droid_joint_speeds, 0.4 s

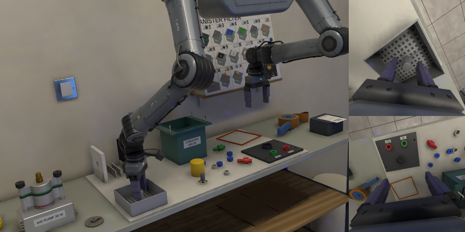R joints -41 5 -5 128 2 -86 5, 195 -230 238, 0 0 -100, 0 100 0, 94. L joints -35 8 23 86 -32 -51 57, 122 409 51, 0 -1 -100, -72 70 0, 50. Torso joints 734. Base. Camera -977 865 651, 84 -48 -27, -52 -85 -9

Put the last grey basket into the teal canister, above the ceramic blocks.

[0.00, 0.00, 0.00, 0.00, 0.00, 0.00, 0.00, 0.00, 0.01, 0.01, -0.01, -0.03, 0.02, 0.02, -0.01, 0.85, 0.000, 0.000, 0.000, 0.000]
